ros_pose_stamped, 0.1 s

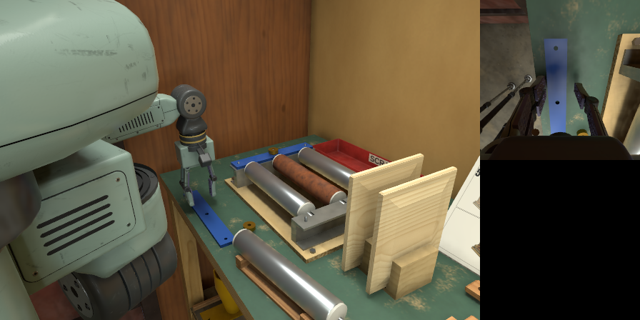R 575 272 32, 3 1 -100, 93 -36 2, 52. Base. Camera 104 -343 477, 65 64 -42, 68 -73 -6
pose: {position: {x: 0.5754, y: 0.2720, z: 0.0321}, orientation: {x: 0.825, y: 0.565, z: 0.014, w: 0.002}}
gripper: {position: 0.0516}
base: {forward: 0.0000, left: 0.0000, turn_left: 0.000}

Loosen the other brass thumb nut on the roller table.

pose: {position: {x: 0.6083, y: 0.2669, z: 0.0651}, orientation: {x: 0.854, y: 0.511, z: 0.099, w: 0.003}}
